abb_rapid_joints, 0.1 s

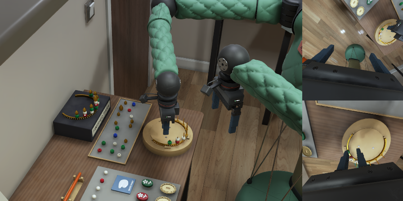R joints 86 32 -95 108 -96 84 -91, 708 -18 902, -1 0 -100, -22 -98 0, 24. L joints 99 55 -85 126 -79 97 -108, 608 207 1120, 0 0 -100, 0 -100 0, 110. Torso joints 660. Base. Camera 1145 1067 1948, -26 -74 -62, -95 31 3
T_ROB_R: MoveAbsJ [85.6,31.5,-94.9,107.7,-96.0,84.4,-90.7], vmax, fine, tool0;
T_ROB_R: g_MoveTo 24.4;
T_ROB_L: MoveAbsJ [99.1,54.8,-85.1,125.7,-78.9,96.9,-108.2], vmax, fine, tool0;
T_ROB_L: g_MoveTo 110.0;
Set_torso [660.5];
Set_base [0.0,0.0,0.0];

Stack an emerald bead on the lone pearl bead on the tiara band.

T_ROB_R: MoveAbsJ [85.2,30.7,-95.2,100.6,-96.2,83.1,-91.4], vmax, fine, tool0;
T_ROB_L: MoveAbsJ [99.0,54.9,-85.1,125.8,-79.0,96.8,-108.2], vmax, fine, tool0;
Set_torso [661.7];
Set_base [0.2,0.1,0.0];
